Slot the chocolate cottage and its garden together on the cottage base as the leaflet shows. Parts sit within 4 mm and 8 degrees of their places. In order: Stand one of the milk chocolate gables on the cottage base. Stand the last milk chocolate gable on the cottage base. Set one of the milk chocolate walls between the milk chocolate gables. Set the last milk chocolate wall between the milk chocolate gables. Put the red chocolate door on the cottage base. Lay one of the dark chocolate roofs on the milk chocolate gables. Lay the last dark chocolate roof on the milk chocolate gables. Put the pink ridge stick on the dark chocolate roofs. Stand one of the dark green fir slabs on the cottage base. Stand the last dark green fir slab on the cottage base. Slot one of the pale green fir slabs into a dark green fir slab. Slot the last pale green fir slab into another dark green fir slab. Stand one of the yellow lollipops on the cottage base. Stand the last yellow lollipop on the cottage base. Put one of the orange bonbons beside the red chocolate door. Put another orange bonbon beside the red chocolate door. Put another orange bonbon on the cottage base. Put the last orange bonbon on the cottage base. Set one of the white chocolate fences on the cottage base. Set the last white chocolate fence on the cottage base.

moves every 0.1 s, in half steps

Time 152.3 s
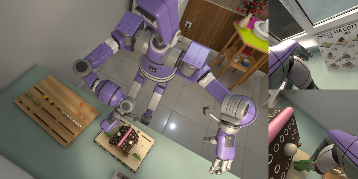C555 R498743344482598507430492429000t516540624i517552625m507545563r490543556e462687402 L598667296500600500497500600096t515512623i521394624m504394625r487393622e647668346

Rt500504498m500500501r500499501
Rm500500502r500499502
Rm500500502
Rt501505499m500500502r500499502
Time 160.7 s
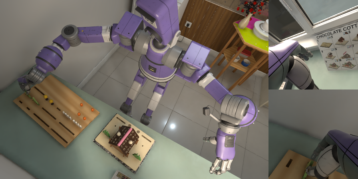C555 R372748401486597481419500559009t515529624i516564625m506543575r490541566e439681457 L598667296500600500497500600096t515512623i521394624m504394625r487393622e647669346

R500512500
hold
hold
Rt500502500i500498500
Rt500504500i500496500
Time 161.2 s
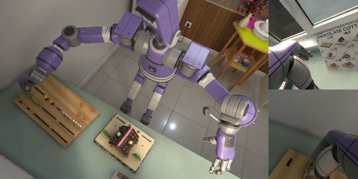C555 R372749401486597481419500559008t515530624i516563625m506543575r490541566e439681456 L598667296500600500497500600096t515512623i521394624m504394625r487393622e647669346

hold
Rt499503500i500496500
Rt500499500i500499500
Rt500504499i500496499m500500499r500500499
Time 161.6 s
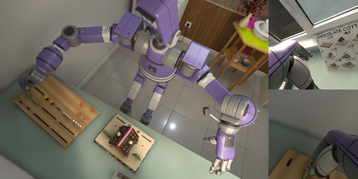C555 R372749401486597481419500559005t515532624i516560626m506543575r490541566e439681456 L598667296500600500497500600096t515512623i521394624m504394625r487393622e647669346

Rt501509497i501491497m500500497r500500497
Rt501513496i502489496
R500498500i502489496m500500497r500500497
R500490500i502489496m500500497r500500497
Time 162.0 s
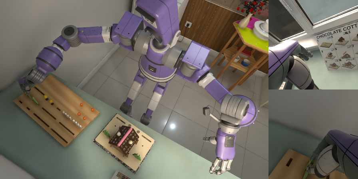C555 R372749401486597481419500559002t515534624i516559625m506544571r490541562e439681456 L598667296500600500497500600096t515512623i521394624m504394625r487393622e647669346

R500482500m500500497e497486503
R500478500m500500497r500500497
R500480500m500500497
R500488500m500500497r500501497
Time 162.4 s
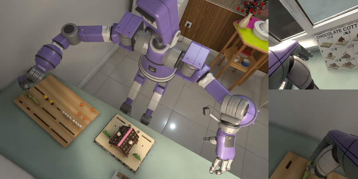C555 R372744401486597481419500559002t515534624i516559625m506544567r490541559e439679457 L598667296500600500497500600096t515512623i521394624m504394625r487393622e647669346

hold
Rm500500497r500501498
hold
R500496500
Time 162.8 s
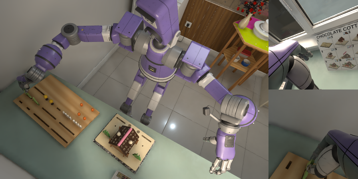C555 R372744401486597481419500559002t515534624i516559625m506544564r490542556e439679458 L598667296500600500497500600096t515512623i521394624m504394625r487393622e647669346

R500484500t502512497m500501498r499501499
R504468498500498500500
R516446491500496500500
R532432483500492500500
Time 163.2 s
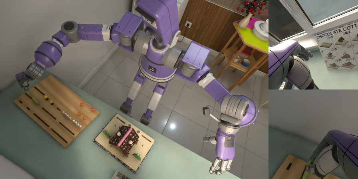C555 R375735399486597480418500557003t516534624i516559625m506545563r489543556e438676460 L598667296500600500497500600096t515512623i521394624m504394625r487393622e647669346

R553434472500486500500
R575444461502480499500
R587460453502476499500
R593472449499474498500e500486504
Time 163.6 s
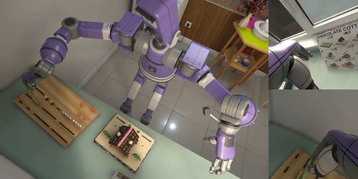C555 R391724391489597479410499544003t516534624i516559625m506545563r489543556e438673463 L598667296500600500497500600096t515512623i521394624m504394625r487393622e647669346

R596482450499474498500
R596486450501474497500
R597488447501474497500
R597486447500474500500
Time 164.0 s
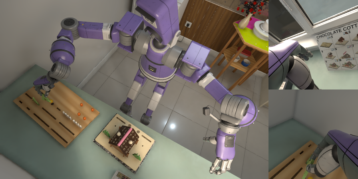C555 R412721380493597477403499526003t516534624i516559625m506545563r489543556e438672461 L598667296500600500497500600096t515512623i521394624m504394625r487393622e647668346

R594488450500474500500
R595488448501474497500e498500460
R597486447501474497500e499498455
R597486447500474500500e502502447
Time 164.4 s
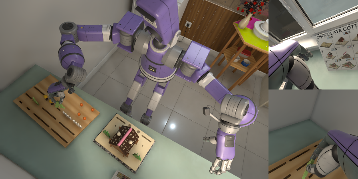C555 R434718369498597476400499506003t516534624i516559625m506545563r489543556e438673453 L598667296500600500497500600096t515512623i521394624m504394625r487393622e647668346

R593488449500476500500e504502442
R592486451501476497500e507502439
R596486450501474497500e510502435
R595486448500474500500e513500432
